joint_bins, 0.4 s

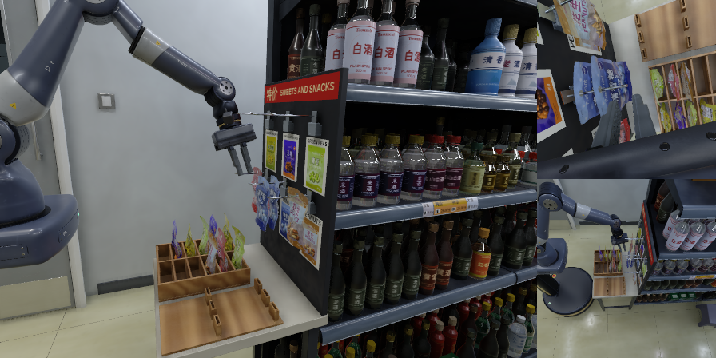R joints -7 39 79 -22 51 -74, 605 -2 1047, 25 -26 -93, -97 -8 -24, 18. Torso joints 583. Camera 370 -758 1203, 37 90 -22, 93 -37 3

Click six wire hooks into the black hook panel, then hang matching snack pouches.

114 111 187 105 97 183 41 128
